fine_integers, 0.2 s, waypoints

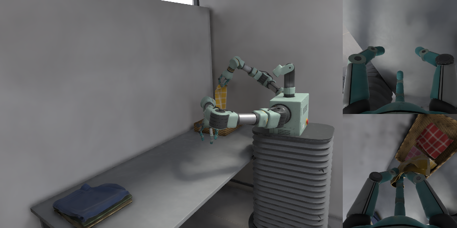R 629 -305 1193, 59 -2 -81, -81 3 -59, 0, tips 0 -11 148, 4 4 148, -6 3 148. L 427 301 937, 0 0 -100, 98 18 0, 76, tips 0 46 147, 40 -23 147, -41 -23 147. Base. Camera -313 1640 1492, 59 -77 -24, -80 -59 -8
62927,-30452,119337,-18274,19038,-6119,0,0,-1076,14762,411,424,14823,-586,312,14809,42715,30107,93652,20158,24066,-14,7647,0,4602,14673,4008,-2272,14692,-4059,-2290,14710,0,0,0

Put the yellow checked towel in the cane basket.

65029,-30442,117726,-18115,18867,-6349,5494,0,2562,12022,-3612,-2034,10170,3400,-2036,10274,42711,30081,93663,20155,24063,-14,7648,0,4609,14676,4022,-2269,14685,-4031,-2286,14711,-3,2,1
